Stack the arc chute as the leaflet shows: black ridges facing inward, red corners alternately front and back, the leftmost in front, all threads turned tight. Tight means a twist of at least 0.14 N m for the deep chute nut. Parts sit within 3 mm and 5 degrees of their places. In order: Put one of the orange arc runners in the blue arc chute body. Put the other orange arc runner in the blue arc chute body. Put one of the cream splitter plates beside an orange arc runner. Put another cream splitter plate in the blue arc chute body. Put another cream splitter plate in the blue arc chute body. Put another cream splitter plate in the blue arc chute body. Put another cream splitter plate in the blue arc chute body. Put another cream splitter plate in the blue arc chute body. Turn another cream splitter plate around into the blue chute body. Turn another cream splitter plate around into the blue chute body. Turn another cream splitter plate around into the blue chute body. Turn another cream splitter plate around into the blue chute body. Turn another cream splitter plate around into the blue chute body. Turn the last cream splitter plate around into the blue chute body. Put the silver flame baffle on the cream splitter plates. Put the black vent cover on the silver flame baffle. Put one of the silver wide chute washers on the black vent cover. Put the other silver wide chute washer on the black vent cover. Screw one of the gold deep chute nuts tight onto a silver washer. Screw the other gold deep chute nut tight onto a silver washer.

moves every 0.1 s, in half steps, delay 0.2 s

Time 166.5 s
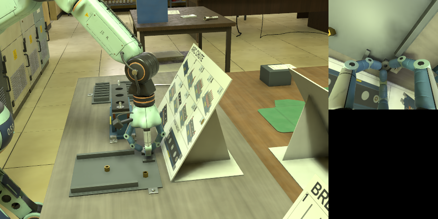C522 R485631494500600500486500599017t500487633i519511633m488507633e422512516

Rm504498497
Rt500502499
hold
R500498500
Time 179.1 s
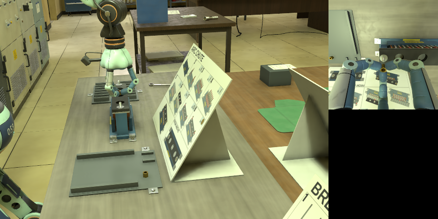C522 R463598526499600500538501593010t500487631i512507631m489506632e398479535

hold
R499510498
R499520498
R499520498
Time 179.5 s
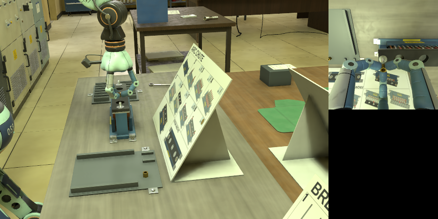C522 R464599526500600500538500593010t500487631i512507631m489506632e398480535

R500516500
R500512500
R500510500t500506497i491494494
hold
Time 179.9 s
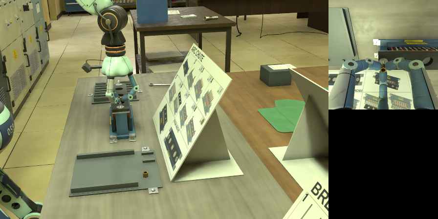C522 R464603526499600500538500593010t500487631i512507631m489506632e400481535

hold
hold
hold
R500500500
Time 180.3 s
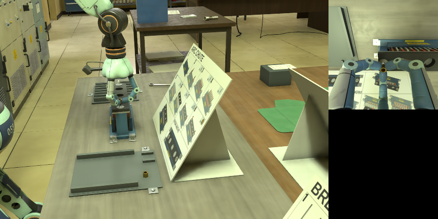C522 R464604526500600500538500593010t500487632i511506631m489506632e401482535

R500500500499496498500
R500502500499472498500
R500502500500442500500
R500504500501420502500
R500506500500406500500
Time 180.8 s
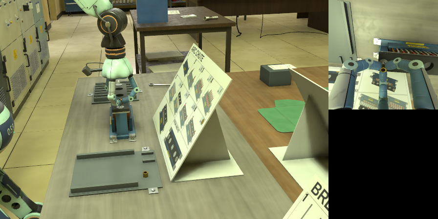C522 R464605526500600500523500597010t500487632i511506631m489506632e401482535

R500506500500400500500
R500504500498400501500
R500504500498402501500
R500504500500406500500
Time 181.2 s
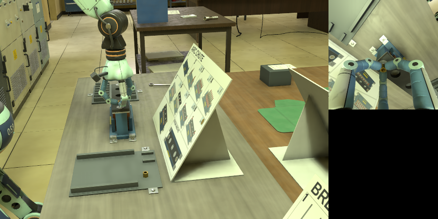C522 R464606526500600500453500588010t500487632i511506632m489506632e401482535

R500504500500420500500
R500502500500448500500
R500502500500514500500
R500502500500578500500
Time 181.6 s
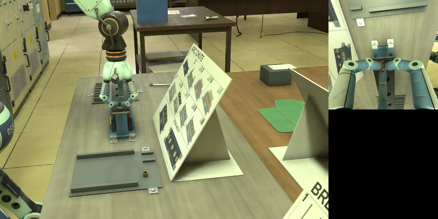C522 R464606526500600500409500542009t500487632i511506631m489505632e402483535

R500502500499606498500
R500502500499614498500
R500502500502614499500
R500502500502610499500
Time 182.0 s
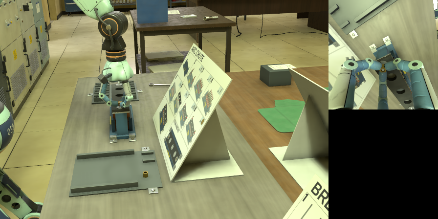C522 R464607526500600500446501584009t500487632i510507631m489505632e402483535

R500502500500610500500i493493494m510496493
R500502500500612500500
R499500498502610499500
R499500498502610499500
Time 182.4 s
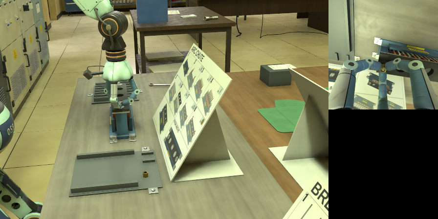C522 R464607526500600500528500596009t500487632i511506631m489505632e402483535

R500500500500610500500
R498500501500612500500
R498500501502612499500
R498500501502612499500
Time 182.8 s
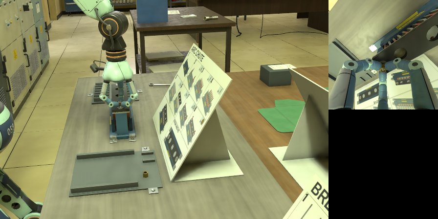C522 R464607526500600500590500543009t500487632i511506631m489505631e402483535

R498500501500610500500
R498500501500610500500
R498500501500610500500
R498500501500612500500
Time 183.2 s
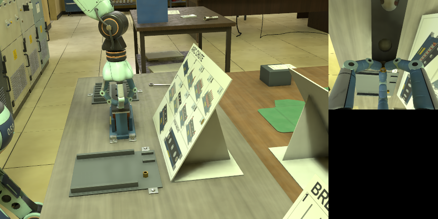C522 R464607526500600500592500461009t500487632i511506631m489506632e402483535

R500500500501612498500
R500500500501612498500
R500500500500612500500
R500500500500612500500
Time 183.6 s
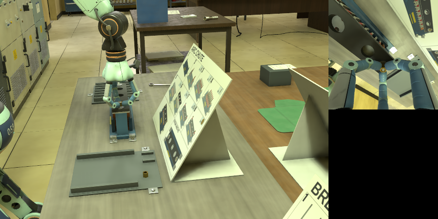C522 R464607526500600500531500405009t500487632i511506631m489505631e402483535

R500500500500610500500
R500500500500608500500
R500500500500610500500
R500500500499612498500
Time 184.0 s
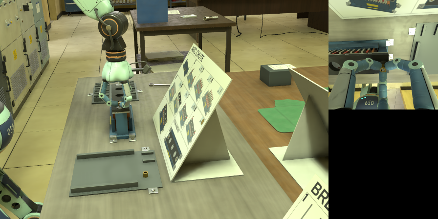C522 R464607526500600500449500414009t500487632i511506631m489505631e402483535

R500500500499610498500
R500500500500602500500t500506496i493493494m510497494
R500500500500564500500
R500500500500522500500
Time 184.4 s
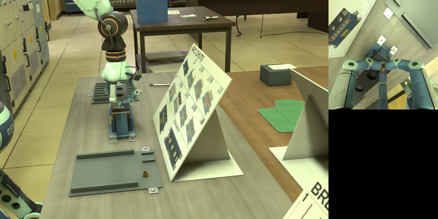C522 R464607526500600500402500480009t500487632i511506631m489505631e402483535

hold
hold
R500500500500498500500t500503498i496496497m505498497
R500500500500496500500t500501500i499500500m501500500
R500500500500494500500t500498500i502501500m498501500
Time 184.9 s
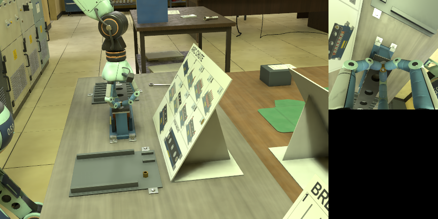C522 R464607526500600500400500498009t500487632i511506631m489506631e402483535

R500500500500484500500t500496500i503502500m497502500
R500500500500448500500
R500500500500410500500m498501500
R500500500500394500500t500499500m498501500
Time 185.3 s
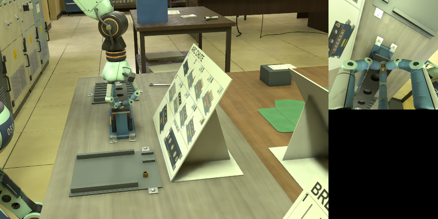C522 R464607526500600500400500492013t500485632i513507632m487507632e402483535

R500500500500388500500i501501501m499501501
R499500498500386500500m499501501
R499500498500388500500
R500500500498390501500
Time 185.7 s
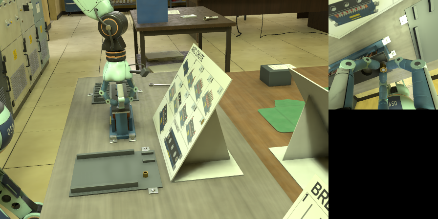C522 R464607526500600500433500425018t500483632i515508632m485508632e402483535

R500500500498388501500
R500500500501388502500
R500500500501390502500
R500500500500390500500
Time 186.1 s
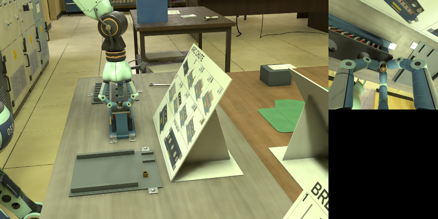C522 R464607526500600500514500401019t500483632i515508632m485509633e402483535

R500500500500390500500
R500500500500388500500
R500500500500388500500
R500500500498388501500
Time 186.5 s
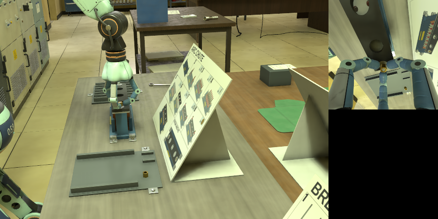C522 R464607526500600500583500444019t500483632i515508632m485509633e402483535

R500500500498386501500
R500500500500388500500
R500500500500390500500
R500500500498388501500
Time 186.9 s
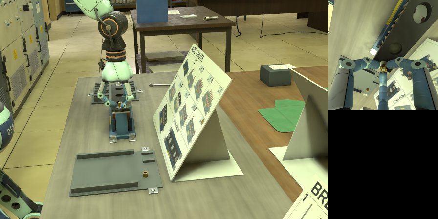C522 R464607526500600500596500527019t500483632i515508632m485509633e402483535

R500500500498388501500
R500500500500390500500
R500500500500390500500t500505500i496498500m504498500
R500500500498388501500
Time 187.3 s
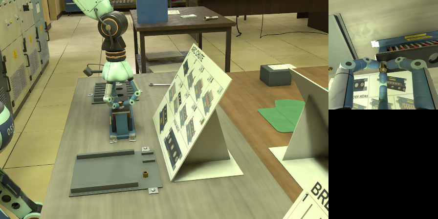C522 R464607526500600500543500590019t500483632i515508632m485509633e402483535

R500500500498396501500i496498500m504497500
R500500500500432500500t500499500i499500500m501500500
R500500500500472500500t500502498i496498497m505498497
R500502500500490500500t500505496i493495494m508496494
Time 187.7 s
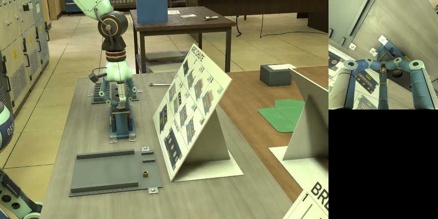C522 R464607526500600500463500593012t500486633i512507633m487507633e402483535

R500500500500502500500t500507496i492494493m509495493
R500500500500546500500i492495495m509495494
R500498500500590500500i492495495
R500498500500610500500t500506497i491495494m509495494
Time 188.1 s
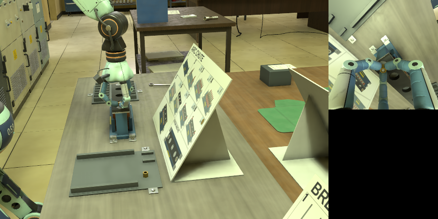C522 R464607526500600500451500587009t500487631i511506632m489506632e402483535

R500498500500614500500t500507496i491494493m509495493
R500498500502614499500
R500498500502614499500
R500498500500614500500
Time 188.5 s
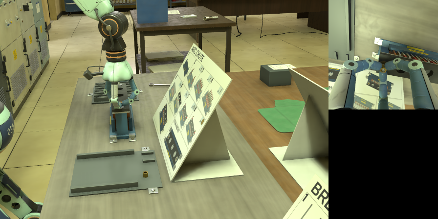C522 R464607526500600500526500597009t500488632i511506632m489506632e402483535

R500498500500614500500
R500498500500614500500
R500498500500614500500
R500498500499614498500
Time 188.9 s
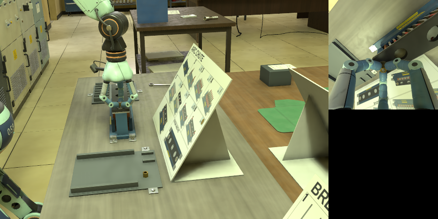C522 R464607526500600500591500542009t500488632i511506632m489506632e402483535

R500498500499614498500
R500498500502614499500
R500498500502614499500
R499498498500616500500
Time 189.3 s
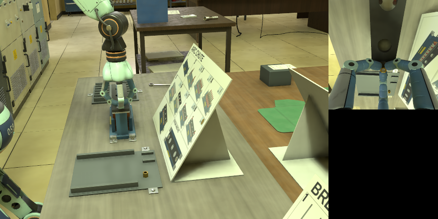C522 R464607526500600500591500458009t500488632i511506632m489506632e402483535

R500498500500614500500
R500498500500614500500
R498498501499614498500
R498498501499612498500
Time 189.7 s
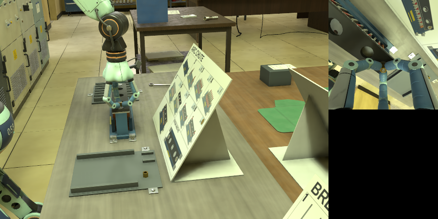C522 R464607526500600500526500403009t500488632i511506632m489506632e402483535

R498498501500614500500
R500498500500612500500
R498498501500614500500
R498498501502614499500
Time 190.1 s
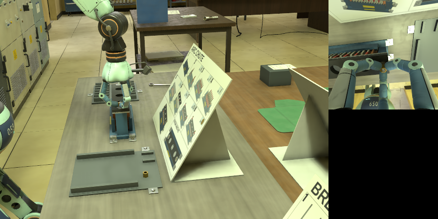C522 R464607526500600500442500418009t500488632i511506632m489506632e402483535

R498498501502606499500
R498498501500568500500
hold
hold
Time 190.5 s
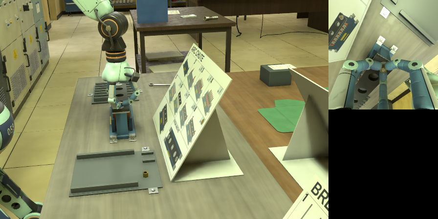C522 R464607526500600501401500488009t500488632i511506632m489506632e402483535

hold
R500498500500496500500t500503498i496496497m505497497
R500498500500494500500t500500501i499500500m501500500
R498498501500494500500t500498500i502501500m498501500
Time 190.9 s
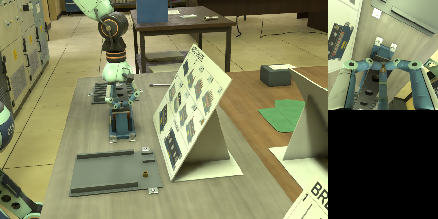C522 R464607526500600500400500499009t500488632i511506632m489506632e402483535

R500498500500486500500t500496500i504502500m496502500
R500500500500448500500
R500500500500408500500
R500500500498390501500t500499500m499501500
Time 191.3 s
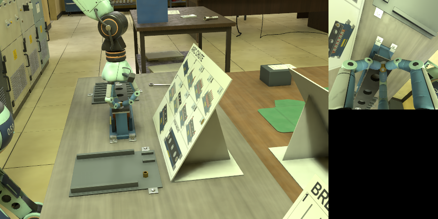C522 R464607526500600500400500492013t500485632i513507632m487507632e402483535

R500500500498388501500t500499500i501501500
R500500500500390500500
R500500500500390500500
R500500500500388500500
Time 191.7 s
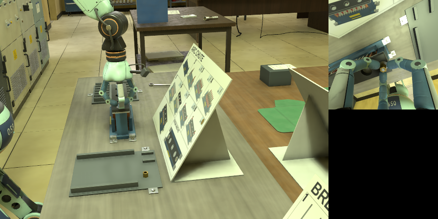C522 R464607526500600500434500425018t500483632i515508632m485508632e402483535

R500500500501388502500
R500500500500390500500
R500500500500388500500
R500500500498386501500
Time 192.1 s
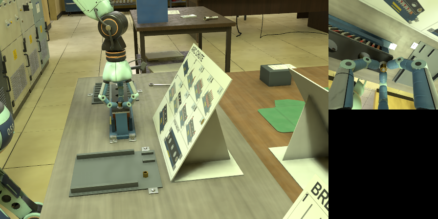C522 R464607526500600500513500401019t500483632i515509632m485509632e402483535

R500500500498388501500
R500500500500388500500
R500500500500388500500
R500500500500388500500
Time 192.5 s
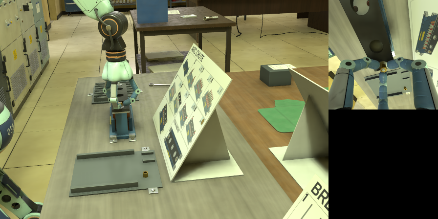C522 R464607526500600500583500445019t500483632i515509632m485509632e402483535

R500500500498390501500
R500500500498390501500
R500500500499386502500
R500500500501386502500
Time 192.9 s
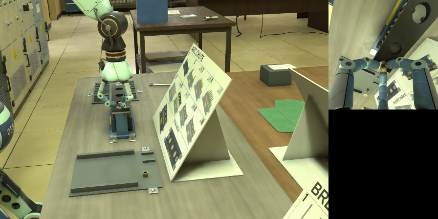C522 R464607526500600500597500526019t500483632i515509632m485509632e402483535

R500500500500388500500
R500500500500388500500
R500500500500388500500t500505500i496498500m504498500
R500500500500390500500
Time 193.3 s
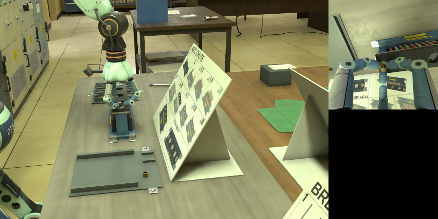C522 R464607526500600500543500590019t500483632i515509632m485509632e402483535

R500500500498396501500i496497500m504498500
R500500500498432501500t500499500i496497500m501500500
R500500500500472500500t500501499i499499499m502499498
R500500500500490500500t500504497i495497496m506497496
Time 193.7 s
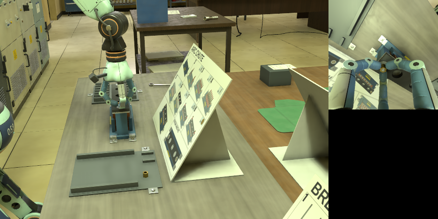C522 R464607526500600500462500593012t500486633i512507633m487507633e402483535

R500500500500502500500t500506496i494496494m508495494
R500500500500546500500i494497495m507495495
R500498500499592498500i494497496
R500498500499610498500t500505498
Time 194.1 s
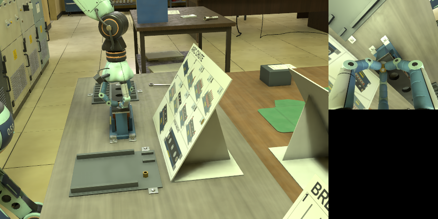C522 R464607526500600500451500587009t500487632i511506632m489507632e402483535

R500498500502614499500t500506497i493496495m508495495
R500498500502614499500t500507496i492495494m509494494
R500498500500616500500i491495494m509494493
R500498500500614500500
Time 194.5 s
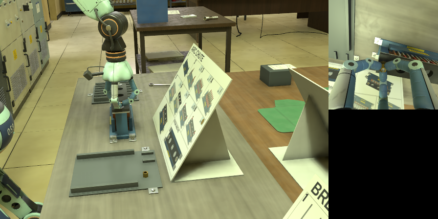C522 R464607526500600500525500597009t500487632i510506631m489506632e402483535

R499498498502616499500
R499498498502614499500
R499498498500614500500
R500498500500612500500
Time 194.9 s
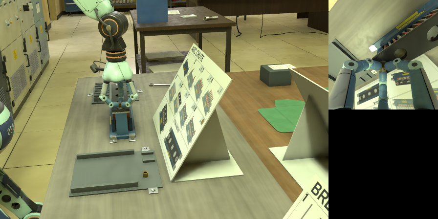C522 R464607526500600500591500542008t500488632i510506632m489506632e402483535

R500498500500614500500
R498498499502614499500
R498498499502614499500
R498498501500616500500
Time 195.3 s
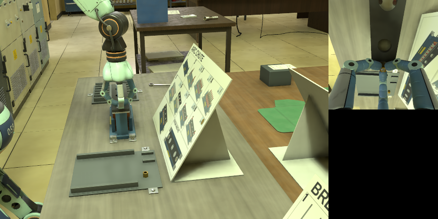C522 R464607526500600500591500458008t500488632i510506632m489506632e402483535

R498498501500614500500
R498498501499614498500
R498498501499614498500
R498498501500614500500
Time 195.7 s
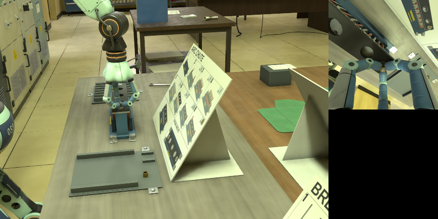C522 R464607526500600500526500403008t500488632i510507632m489506632e402483535

R498498501502614499500i492494493
R498498501502614499500
R498498501500616500500
R500498500500614500500
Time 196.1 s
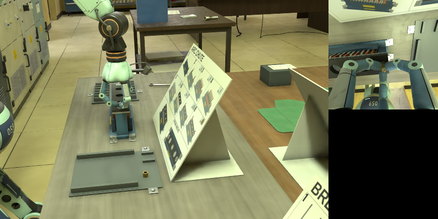C522 R464607526500600500443500418008t500488632i510506632m489506632e402483535

R500498500500606500500
R500498500500566500500
R500498500500524500500
Rt500506496i493495494m508495494
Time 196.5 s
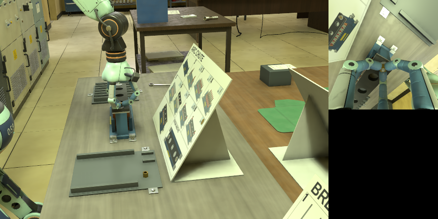C522 R464607526500600500401500489008t500488632i510506632m489506632e402483535

Rt500504497i495495496m506496496
hold
hold
R500496500
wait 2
R500496500500496500500t500504498i496497497m505497497
